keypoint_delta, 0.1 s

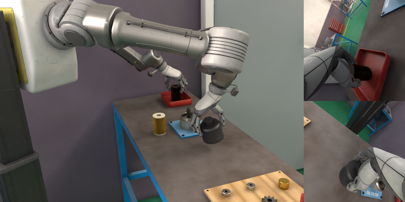R 193 533 1080, 27 95 15, -96 28 -6, 75, tips 11 6 134, 25 96 135, 7 99 135, -10 95 131. L 96 555 1626, 10 92 37, -96 0 27, 50, tips 13 -15 134, 25 -80 136, 7 -82 135, -11 -76 131. Base. Camera 624, -2 35 94, 100 6 0

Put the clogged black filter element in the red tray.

R500499499485505500514496502t497535495i498482499m501490499r501495500 L499470500493501502508501497t499504500i500493500m500494500r500493500 B500500500
